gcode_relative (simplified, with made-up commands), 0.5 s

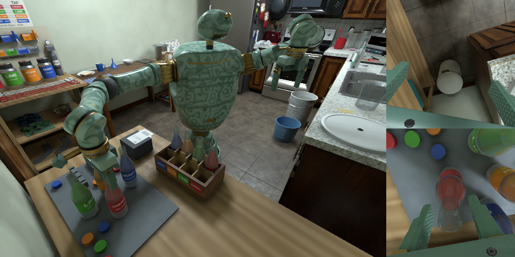R 538 -528 173, 0 0 -100, -85 -53 0, 48. L 427 199 349, 0 0 -100, 0 100 0, 110. Base. Camera 979 -406 615, -79 28 -55, 33 94 0

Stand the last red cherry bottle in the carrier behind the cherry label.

T1 G91 G1 X0.6 Y0.7 Z8.5 A0.0 B0.0 C0.0 S0.5
